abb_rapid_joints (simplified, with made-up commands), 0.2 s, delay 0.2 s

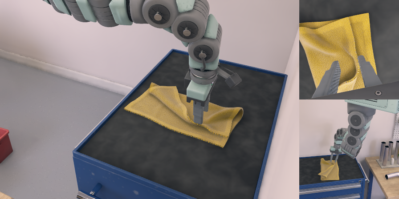R joints -18 7 36 11 75 -30 11, 595 -222 1017, 13 20 -97, -55 -80 -24, 37. Torso joints 556. Camera 336 -884 1555, 14 80 -58, 99 -15 2
MoveAbsJ [-17.9,7.5,35.8,11.4,75.0,-30.4,11.4], v10, fine, tool0;
g_MoveTo 36.7;
Set_torso [556.3];

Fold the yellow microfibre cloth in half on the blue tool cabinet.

MoveAbsJ [-16.9,6.1,36.1,17.4,71.9,-32.8,35.1], v200, fine, tool0;
